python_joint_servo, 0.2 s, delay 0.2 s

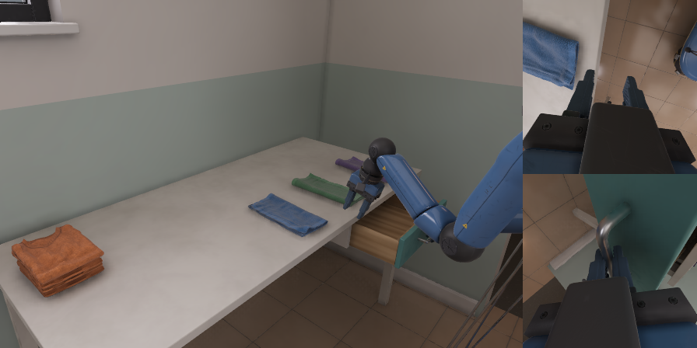R joints -10 -31 102 -44 -44 -45, 347 -279 707, 60 -39 -70, 76 -2 65, 12. L joints -22 12 110 -6 -106 -72, 513 67 902, 27 0 -96, -96 2 -27, 43. Torso joints 667. Base. Camera 52 1075 1484, 59 -70 -40, -76 -65 2
right.servo_j([-0.172, -0.538, 1.784, -0.772, -0.769, -0.790])
right.gripper.move(0.012)
left.servo_j([-0.377, 0.203, 1.916, -0.101, -1.857, -1.254])
left.gripper.move(0.043)
torso.move(0.667)
base.move(0.000, 0.000, 0.000)

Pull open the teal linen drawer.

right.servo_j([-0.186, -0.576, 1.803, -0.785, -0.770, -0.764])
right.gripper.move(0.000)
left.servo_j([-0.379, 0.201, 1.919, -0.102, -1.859, -1.253])
